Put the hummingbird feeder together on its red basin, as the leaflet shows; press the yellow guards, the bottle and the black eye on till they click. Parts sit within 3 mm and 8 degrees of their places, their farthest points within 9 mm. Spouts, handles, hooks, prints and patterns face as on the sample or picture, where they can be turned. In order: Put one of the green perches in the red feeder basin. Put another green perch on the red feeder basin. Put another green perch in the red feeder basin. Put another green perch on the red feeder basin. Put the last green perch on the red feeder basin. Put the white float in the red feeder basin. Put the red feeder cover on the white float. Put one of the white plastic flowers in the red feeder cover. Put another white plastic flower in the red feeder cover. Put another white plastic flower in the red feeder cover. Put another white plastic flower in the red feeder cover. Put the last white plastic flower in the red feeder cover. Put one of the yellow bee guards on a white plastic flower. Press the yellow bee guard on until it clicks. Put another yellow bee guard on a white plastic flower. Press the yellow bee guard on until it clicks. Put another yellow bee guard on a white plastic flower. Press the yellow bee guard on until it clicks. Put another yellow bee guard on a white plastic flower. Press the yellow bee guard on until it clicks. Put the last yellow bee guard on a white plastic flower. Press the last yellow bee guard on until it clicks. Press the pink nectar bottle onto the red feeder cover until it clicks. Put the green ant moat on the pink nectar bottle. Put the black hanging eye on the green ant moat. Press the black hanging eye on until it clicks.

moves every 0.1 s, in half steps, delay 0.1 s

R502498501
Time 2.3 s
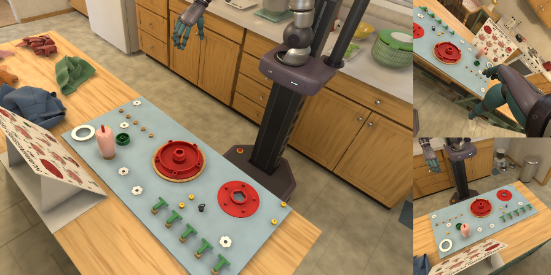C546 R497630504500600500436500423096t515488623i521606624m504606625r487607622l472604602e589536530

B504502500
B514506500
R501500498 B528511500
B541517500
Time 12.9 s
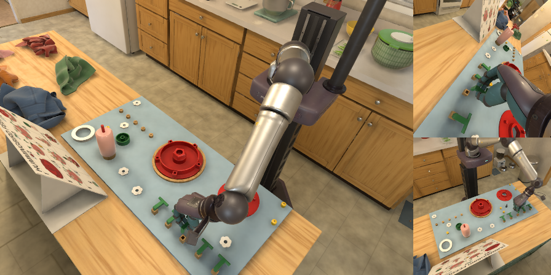C546 R503692345499600500423499563007t516535624i524558625m507556625r490540560l479539554e563594396

R478494552500450500500
R477494554500450500500
R477494554500450500500t500515495i499493498r500501499l500501499
R476494554500450500500
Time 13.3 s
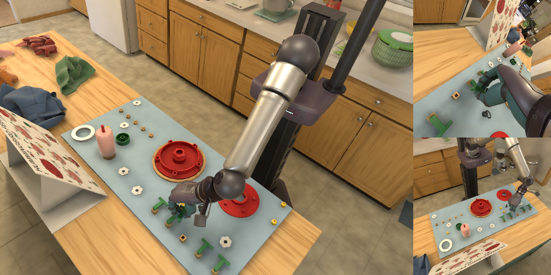C546 R499690354499600500407499537007t516535624i524558625m507556625r490541558l479540552e564582402

R476494554500450500500
R476494554500450500500m499490495r499501499l500501499
R476496554499448502500
R476496554499448502500
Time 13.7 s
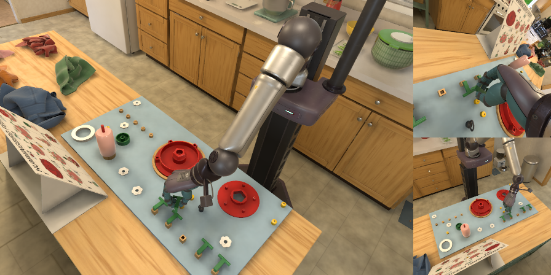C546 R495690361499600500401499513007t515535624i524557625m507556625r490541557l478541552e563574407

R476496554499450502500
R476494552500450500500
R478496552500450500500
R478496552500450500500
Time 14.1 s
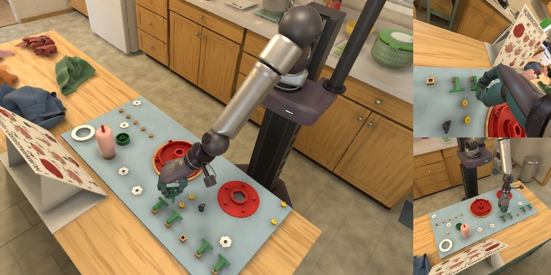C546 R490689370499600500402499480007t515535624i524557625m507556625r490542556l478541551e563569411

R477496554500450500500e514506487
R477496554500450500500e516516477
R477496554502448501500
R478496552500448500500
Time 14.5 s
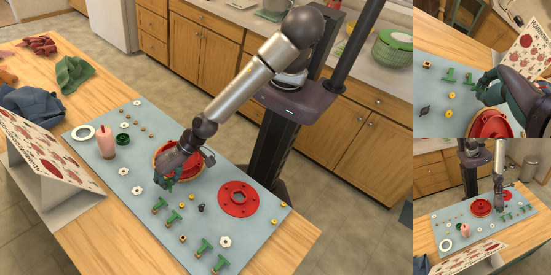C546 R487689379499600500412499453007t515535624i524557625m507556625r490542556l478541551e564569410

R476494552499448502500
R476494554500450500500
R476494554500450500500e453512514
R476496552500450500500
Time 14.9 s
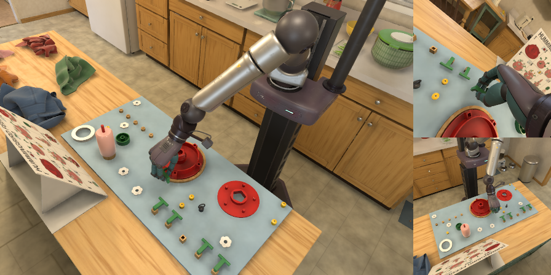C546 R483688387498600500429499429007t515535624i524557625m507556625r490542556l478541551e561571409

R478496552500450500500
R476496552500450500500
R476496554500450500500
R476496554500448500500
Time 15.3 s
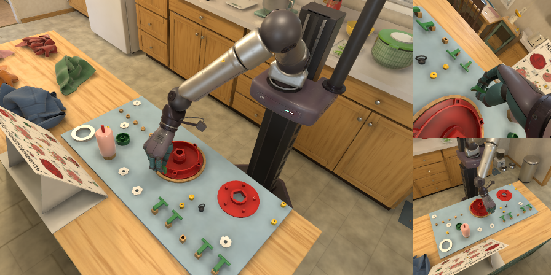C546 R479688395498600500452499412007t515535624i524557625m507556625r490542556l478541551e553573413

R478496552500448500500
R478496552500448500500
R478496552502450501500
R476494554502450501500
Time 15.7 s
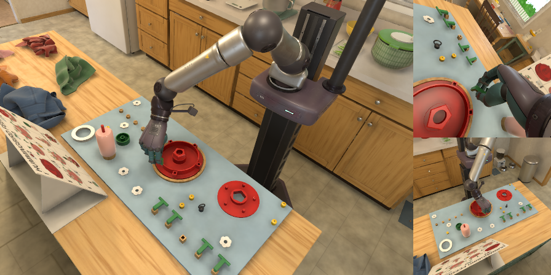C546 R475687403498600500480499402007t515535624i524557625m507556625r490542556l478541551e543576417

R476498552502450501500
R478506552500452500500
R481516547500456500500
R487530534500468500500
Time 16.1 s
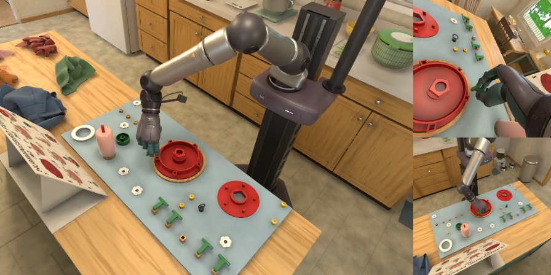C546 R471687411497600500507500400007t515535624i524557625m507556625r490542556l478541551e534580422

R493536519
R498530508t501515495i499495498m498489495r500501499
hold
hold
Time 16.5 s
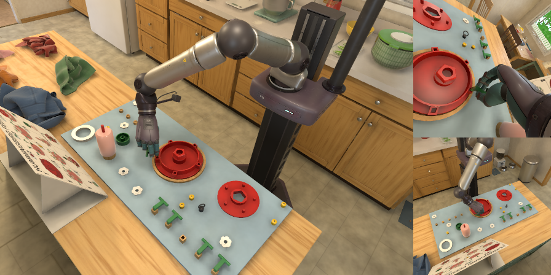C546 R470693415497600500518500402007t515535624i524557625m507556625r490542556l478541551e529586424

hold
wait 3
R502498499
hold
hold
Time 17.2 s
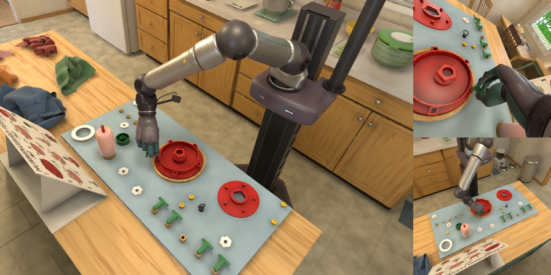C546 R470693415497600500518500402007t516534624i524558625m506555625r490543556l478541551e528586424

hold
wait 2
R502500501499496502500
R502502501499490502500
R502502501499484504500
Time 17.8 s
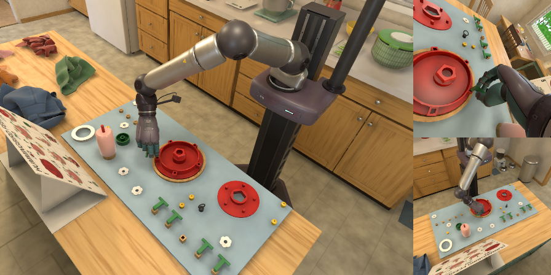C546 R470693414497600500518500402007t516534624i524558625m506555625r490543556l478541551e528586423

R502502501497480503500
R502504501497484503500
R502508501
R502512501
